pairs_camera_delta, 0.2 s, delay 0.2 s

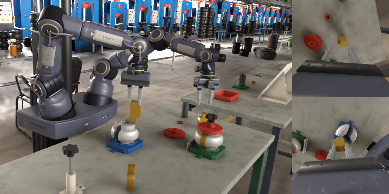R -46 20 1174, -6 96 29, -99 -9 9, 27. L 279 24 1408, -6 96 26, 95 -2 31, 51. Base. Camera 554, 6 -96 -29

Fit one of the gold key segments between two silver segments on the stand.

R: position x=+0 y=-2 z=+0 grip=-12 | L: position x=+13 y=+14 z=+11 rotation rx=+1.6 ry=-0.3 rz=-0.2 | base forward=+0 left=+0 turn_left=+0.0
